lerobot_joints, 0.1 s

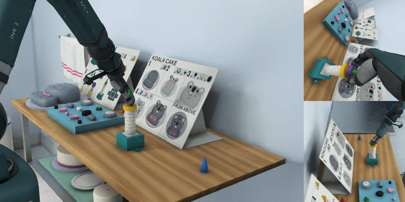R joints -24 22 111 0 -43, 606 234 969, 43 -26 -86, 54 84 1, 39, tips 15 20 124, 21 74 125, 4 73 125. Torso joints 587. Base. Camera -116 -687 1285, 64 72 -27, 75 -66 1
{"j1.pos": -24.4, "j2.pos": 22.2, "j3.pos": 111.0, "j4.pos": -0.1, "j5.pos": -43.4, "grip.pos": 40, "thumb_x.pos": 15.4, "thumb_y.pos": 19.8, "thumb_z.pos": 124.3, "index_x.pos": 21.2, "index_y.pos": 73.5, "index_z.pos": 125.3, "middle_x.pos": 3.8, "middle_y.pos": 73.4, "middle_z.pos": 125.1, "t1.pos": 587.2, "forward.pos": 0.0, "left.pos": 0.0, "turn_left.pos": 0.0}

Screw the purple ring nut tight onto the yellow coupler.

{"j1.pos": -25.2, "j2.pos": 21.4, "j3.pos": 117.4, "j4.pos": -13.3, "j5.pos": -57.1, "grip.pos": 31, "thumb_x.pos": 15.4, "thumb_y.pos": 24.8, "thumb_z.pos": 124.3, "index_x.pos": 21.3, "index_y.pos": 68.5, "index_z.pos": 125.3, "middle_x.pos": 3.8, "middle_y.pos": 68.4, "middle_z.pos": 125.1, "t1.pos": 587.2, "forward.pos": -0.2, "left.pos": 0.0, "turn_left.pos": 0.0}
